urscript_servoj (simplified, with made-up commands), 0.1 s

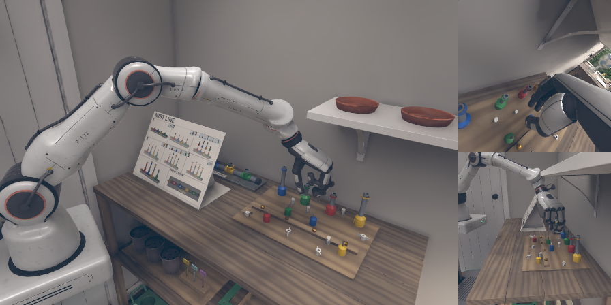R joints 11 42 72 -41 44 38, 818 -197 123, -1 1 -100, 75 -66 -1, 24, tips 21 44 177, 33 89 178, 9 89 178, -14 57 94, -30 56 85. Torso joints 488. Base. Camera 110 -726 639, 52 74 -41, 82 -57 2
servoj([0.1949, 0.7288, 1.2550, -0.7070, 0.7610, 0.6617])
rq_move(210)
set_thumb([0.021, 0.044, 0.177])
set_index([0.033, 0.089, 0.178])
set_middle([0.009, 0.089, 0.178])
set_ring([-0.014, 0.057, 0.094])
set_little([-0.030, 0.056, 0.085])
set_torso([0.488])
set_base([0.000, 0.000, 0.0000])

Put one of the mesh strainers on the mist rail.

servoj([0.1718, 0.8105, 1.1852, -0.7916, 0.7888, 0.7878])
set_middle([0.009, 0.090, 0.178])
set_little([-0.029, 0.056, 0.085])
